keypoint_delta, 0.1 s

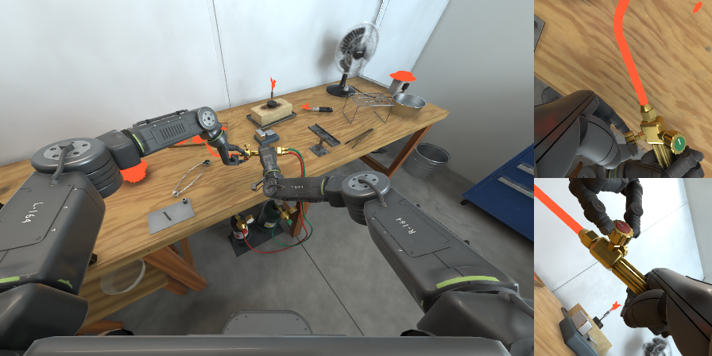R -15 483 571, -5 44 90, -25 -88 42, 0, tips 12 56 87, 18 37 56, 7 35 55, -10 30 47, -18 29 46. L -85 452 494, 86 47 21, 40 -86 30, 7, tips 12 -24 104, 13 -50 105, 6 -38 52, -9 -37 47, -17 -32 45. Base. Head 0 49. Camera 1356, 0 75 66, 100 0 0

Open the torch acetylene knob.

R501497500498503499498503499t504515486i499500496m501500496r499503497l501502497 L499505499496506497502494501t506463480i507531481m500500500r500500500l501500500 B500500500
